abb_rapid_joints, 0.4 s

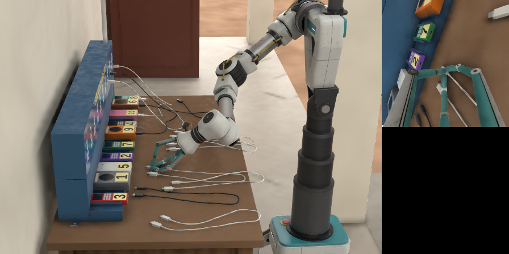R joints 58 -10 -101 68 12 -89 -71, 651 181 10, 73 -22 -65, -62 18 -76, 3, tips 0 -4 196, 10 2 198, -10 2 198. Torso joints 379. Base. Camera 671 2198 1052, -7 -91 -40, -100 7 0
MoveAbsJ [58.1,-10.5,-100.7,67.7,11.8,-89.2,-71.1], vmax, fine, tool0;
g_MoveTo 3.5;
Set_thumb [0.0,-3.8,195.7];
Set_index [9.9,1.6,197.9];
Set_middle [-10.4,1.8,197.8];
Set_torso [378.8];
Set_base [0.0,0.0,0.0];

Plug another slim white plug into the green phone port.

MoveAbsJ [61.6,0.7,-99.2,84.2,11.5,-88.9,-76.2], vmax, fine, tool0;
g_MoveTo 4.7;
Set_thumb [0.0,2.2,192.7];
Set_index [-11.3,-5.5,188.9];
Set_middle [10.6,-5.2,189.7];
